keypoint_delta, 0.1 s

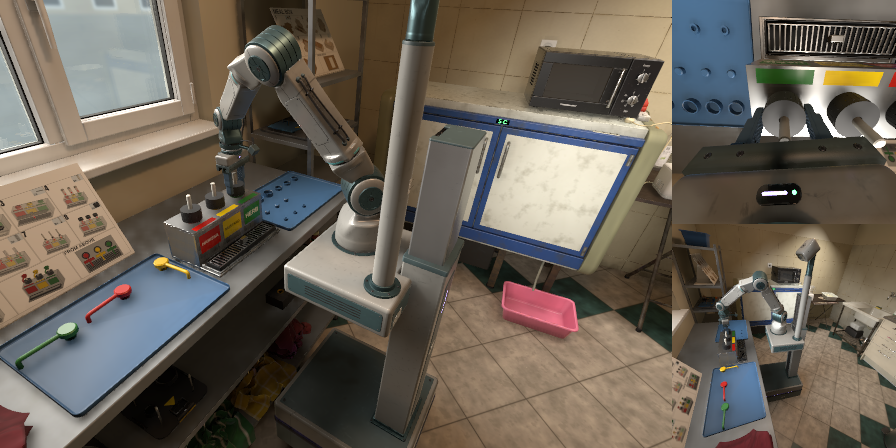R -306 522 1061, 0 100 0, -35 0 -94, 55. Base. Camera 1483, 2 52 85, 100 -5 0

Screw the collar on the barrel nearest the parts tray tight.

R500501500502500488498500512 B500500500
